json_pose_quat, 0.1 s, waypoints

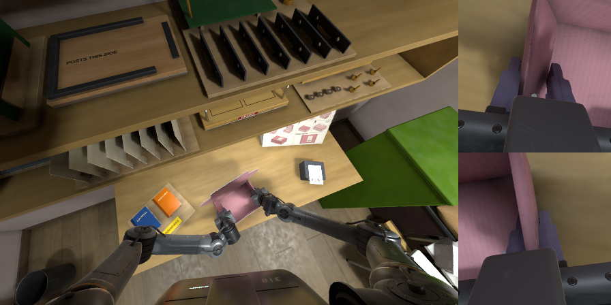R 321 -162 23, 45 23 -87, 46 -89 0, 13. L 216 37 40, 42 19 -89, 45 -89 2, 33. Base. Head -5 69. Camera 216 -5 973, 36 -3 -93, -9 -100 0
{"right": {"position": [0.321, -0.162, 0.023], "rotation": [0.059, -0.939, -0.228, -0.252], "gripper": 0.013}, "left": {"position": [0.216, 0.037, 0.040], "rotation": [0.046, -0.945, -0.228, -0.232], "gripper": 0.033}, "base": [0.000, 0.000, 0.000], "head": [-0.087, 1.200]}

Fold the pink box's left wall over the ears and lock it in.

{"right": {"position": [0.319, -0.160, 0.016], "rotation": [0.067, -0.935, -0.228, -0.264], "gripper": 0.004}, "left": {"position": [0.218, 0.045, 0.032], "rotation": [0.066, -0.933, -0.229, -0.268], "gripper": 0.002}, "head": [-0.079, 1.193]}
